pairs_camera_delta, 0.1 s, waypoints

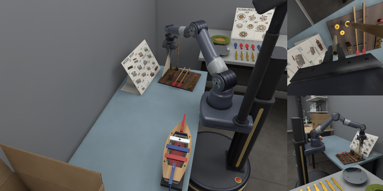R 216 -339 1763, 4 77 64, 89 26 -38, 16. Base. Camera 1788, -4 -77 -64

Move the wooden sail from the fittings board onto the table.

position x=-24 y=-3 z=-52 rotation rx=-0.1 ry=+0.1 rz=-0.2 grip=-16 | base forward=+0 left=+0 turn_left=+0.0
